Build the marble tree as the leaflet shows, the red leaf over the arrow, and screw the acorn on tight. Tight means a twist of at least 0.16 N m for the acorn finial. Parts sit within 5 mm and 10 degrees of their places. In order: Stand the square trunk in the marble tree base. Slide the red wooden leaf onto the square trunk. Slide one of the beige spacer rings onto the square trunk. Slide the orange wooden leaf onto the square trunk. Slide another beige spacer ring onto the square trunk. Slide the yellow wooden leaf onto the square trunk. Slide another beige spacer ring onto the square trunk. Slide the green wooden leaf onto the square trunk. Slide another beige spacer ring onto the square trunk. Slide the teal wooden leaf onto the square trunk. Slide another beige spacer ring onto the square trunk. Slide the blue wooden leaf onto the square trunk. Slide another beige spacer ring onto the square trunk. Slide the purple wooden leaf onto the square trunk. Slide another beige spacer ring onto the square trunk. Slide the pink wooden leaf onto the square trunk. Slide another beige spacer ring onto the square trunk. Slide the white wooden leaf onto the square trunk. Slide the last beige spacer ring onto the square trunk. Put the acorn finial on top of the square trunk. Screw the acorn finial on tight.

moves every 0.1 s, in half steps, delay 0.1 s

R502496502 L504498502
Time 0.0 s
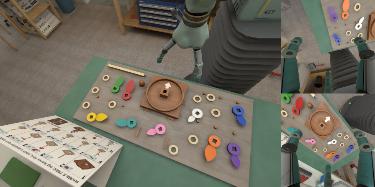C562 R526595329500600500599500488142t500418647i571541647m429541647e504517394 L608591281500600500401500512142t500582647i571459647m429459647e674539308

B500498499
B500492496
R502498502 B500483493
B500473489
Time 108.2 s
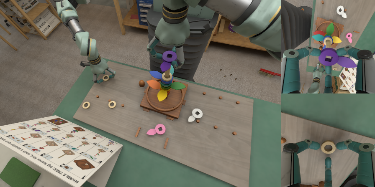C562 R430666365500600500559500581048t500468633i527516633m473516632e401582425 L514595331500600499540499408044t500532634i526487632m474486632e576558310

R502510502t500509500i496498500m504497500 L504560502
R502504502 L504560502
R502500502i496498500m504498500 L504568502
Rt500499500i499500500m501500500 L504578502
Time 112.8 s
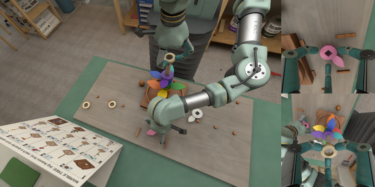C562 R513596331503600500559498581035t500476632i523513632m477513632e450543363 L505664288500600500504500400057t500536638i532482638m468482638e571597313

R502560502 L502510502t500495495i496502495
R502562504 L502506502t500495495m504502496
R502564504 L502506504t500497496i496502498m504502498
R500560504t500504498i492497496m507497497 Lt500500499i496502499m504502499
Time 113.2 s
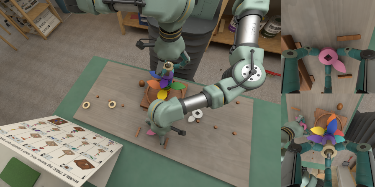C562 R513607331503600500559498581035t500476632i523513632m477513632e449551361 L505668288500600500504500400048t500532634i528484633m472484633e571599314

R500542502t500501499i497499499m503499499 Lt500502503i498501499m502501499
R500522502t500499500i501500500m499500500 L502496502t500498503i494503498m505503498
R500502502t500498500i502501500m498501500 L502486502t500494501i491505496m509505496
R500486502t500497500i503502500m497502500 L500472500500506500500t500493499m509505495
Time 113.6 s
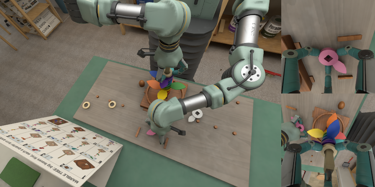C562 R513616331503600500559498581037t500476632i524514632m476513632e448557360 L505668288500600500504500400047t500533635i527485633m473485633e571600314

R500456502i502501500 L499446494500524500500t500492496i490506495m511506495
R500424502 L497420488500546500500t500491493
R498398504t500497500m501500500 L498400482500576500500m510506496
R488390503t500497501m501500500 L496390476500600500500
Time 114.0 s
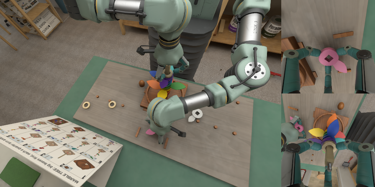C562 R513612330503600500559498580043t500473632i526515632m474515632e448553361 L505663287500600500496500400044t500532636i525486632m475486632e571594312

R460414500 L496386474500614500500t500492496
R428452498t500497500i501501500m498501500 L496384478500620500500
R390504494t500498500 L498384500500622500500
R368540492 L502384524500622500500
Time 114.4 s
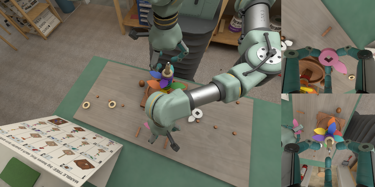C562 R508595330503600500559498581045t500470632i527515632m474515632e446543366 L505642282500600500435500424044t500531633i525486632m475485633e569578310

R354570491 L510386551500622500500e520422498
R354584493500500502500 L514386568500620500500m510508495
R354592493 L519386576500620500500
R356592493 L519384580500620498500
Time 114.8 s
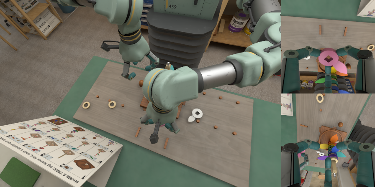C562 R483605328504600500559497581048t500469632i527516632m472516632e430549376 L505622288500600500401500488044t500531633i525486632m474485633e573563310

R354592491 L519384578500622498500
R354592491500500504500 L517386580502622498500
R354592491 L517390578502622500500
R354592491 L519400578502620500500
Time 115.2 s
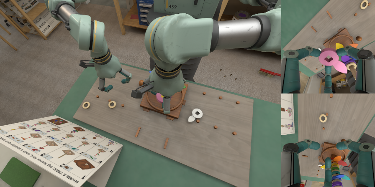C562 R458622326503600501559498581048t500469632i527516632m472516632e418559385 L508603301500600499418501558044t500531633i525486632m474486633e578547312

R354592491 L519422578500620500500i491507496e512446519
R354592491 L519448578500620498500
R356590489498500504500 L519472578500622498500
R362590490 L517488576502620500500
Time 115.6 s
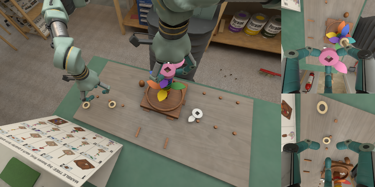C562 R432639324502600501559498581048t500469632i527516632m472516632e413568391 L511588315500600499477501597044t500531633i525486632m474486633e581536316

R386588492 L518496572502610500500
R416580495 L517498562502596500500
R454560496 L514498543500568500500
R482538498 L510498527500542500500
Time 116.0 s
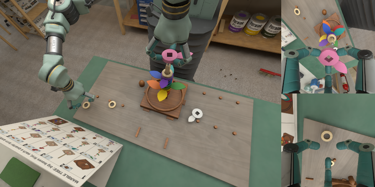C562 R410655323501600501559499581048t500469632i527516632m472516632e413578391 L513587327500600499544501590044t500532633i525486632m474486633e583533318

R498518500 Lt500492497i491506496m509508494
L503496506502506500500
R504498500500500502500
R504496502
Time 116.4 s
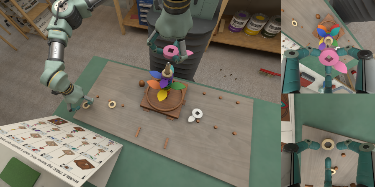C562 R407660322501600500559499581048t500469632i527516632m472516632e414582390 L514587330500600499560501580044t500532633i525486632m474486632e583532318

hold
hold
hold
R504494502
L504500500
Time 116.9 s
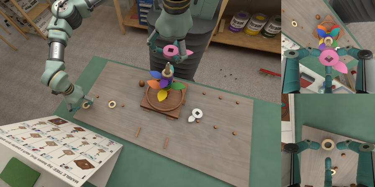C562 R407660322500600500559500581048t500469632i527516632m472516632e414581390 L514587331500600500560500580044t500532634i525486632m474486632e583532318

R504494500 Li492507496m509508495
hold
hold
R504496502
hold
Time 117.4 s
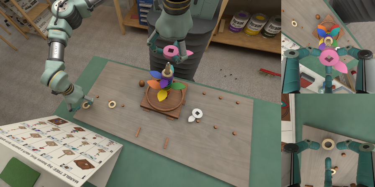C562 R407660322500600500559500581048t500469632i527516632m472516632e414581390 L514587330500600500560500580044t500532634i525487632m474487632e583532318

R504502502 L504502502500502500500
R506512501 L502514504502506498500
R506528501 L502534504504508498500
R506540501 L500556504504506498500
R502540502 L502568502
